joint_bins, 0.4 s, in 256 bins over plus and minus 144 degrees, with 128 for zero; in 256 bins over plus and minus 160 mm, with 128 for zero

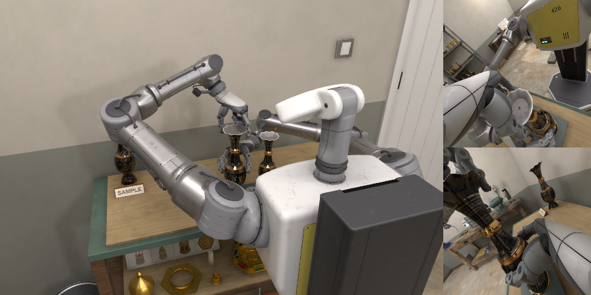R joints 67 34 -56 82 141 -69 2, 535 61 922, -87 32 -37, 35 94 0, 74, tips 11 5 134, 26 94 135, 7 98 135, -11 46 60. L joints 96 55 -62 101 139 -81 -53, 529 64 1079, 0 -1 -100, 57 82 0, 52, tips 11 -4 133, 16 -98 135, 7 -47 78, -11 -44 69. Torso joints 606. Base. Camera -467 382 1593, 85 -23 -48, -28 -96 -3

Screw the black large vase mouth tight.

128 128 128 128 128 128 128 187 126 108 130 130 139 129 129 139 129 128 128 128 128 128 128 128 128 128 128 153 127 134 128 128 122 128 128 128 130 128 128 130 128 128 128 128
